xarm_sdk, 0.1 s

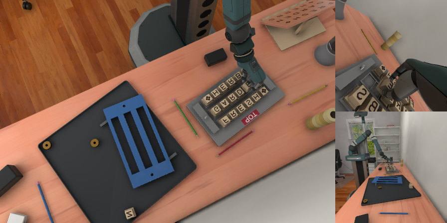R -19 573 829, 10 13 -99, -27 96 10, 12, tips 15 27 124, 15 65 125, 7 44 70. Base. Camera 406 768 1849, -10 -22 -97, -90 44 0
arm.set_servo_cartesian([-19.3, 572.9, 829.4, 174.1, 7.3, -165.2])
arm.set_gripper_position(109)
arm.move_thumb(15.1, 27.0, 124.4)
arm.move_index(15.4, 64.7, 125.3)
arm.move_middle(6.5, 43.9, 69.8)
base.move(0.0, 0.0, 0.0)

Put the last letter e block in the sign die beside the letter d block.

arm.set_servo_cartesian([-19.4, 573.2, 812.2, 173.9, 7.2, -165.4])
arm.set_gripper_position(0)
arm.move_thumb(15.2, 30.5, 123.7)
arm.move_index(16.1, 61.4, 124.4)
arm.move_middle(6.5, 43.9, 69.7)
base.move(0.2, 0.0, 0.0)
